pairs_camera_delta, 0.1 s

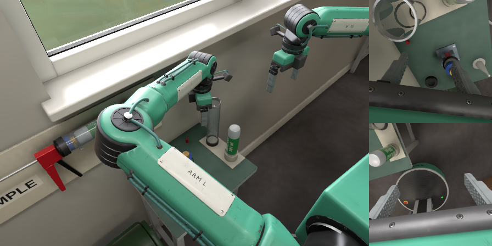R 333 -139 828, 4 70 72, 83 -42 36, 110. L 62 -30 880, 5 70 72, 14 71 -69, 72. Base. Camera 844, -5 -70 -71

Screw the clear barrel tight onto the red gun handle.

R: position x=+37 y=+14 z=-23 rotation rx=-0.4 ry=+0.2 rz=-0.2 | L: position x=+23 y=-42 z=+2 rotation rx=-0.7 ry=-11.9 rz=-12.4 | base forward=+0 left=+0 turn_left=+0.0
